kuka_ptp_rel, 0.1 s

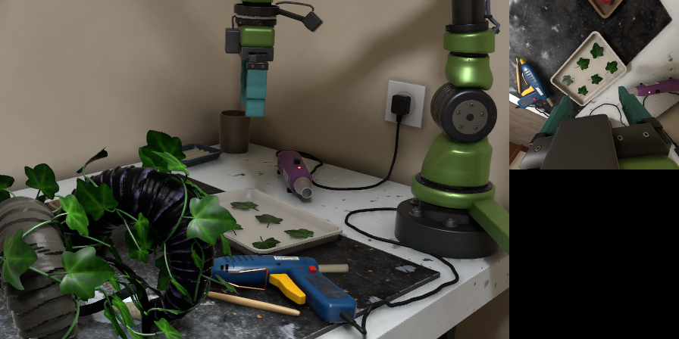R joints 4 1 -2 112 -22 79 -30, 330 -32 952, 0 0 -100, 3 -100 0, 87. Camera 410 1141 1194, -7 -96 -29, -100 6 5

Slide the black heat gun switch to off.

PTP_REL {A1 1.88, A2 -0.47, A3 -1.79, A4 1.76, A5 0.61, A6 -1.61, A7 -5.95}
GRIP(47.3)
